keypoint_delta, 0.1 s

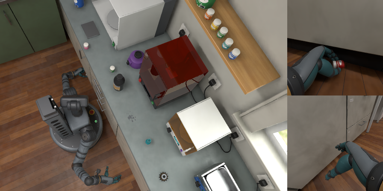R 32 1960 86, 39 71 59, 84 -1 -54, 96, tips 15 -12 123, 21 106 124, 4 106 125, -13 107 122, -28 104 102. L -265 2323 1044, 78 62 -8, -39 38 -84, 28, tips 16 -23 125, 23 -65 125, 6 -68 127, -10 -40 66, -21 -39 59. Camera 2347, 12 93 34, 99 -13 0

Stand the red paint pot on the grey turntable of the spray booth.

R500500500t500500500 L500500500506494513495504489t500499499i500504500m500502499r500500500l500500500
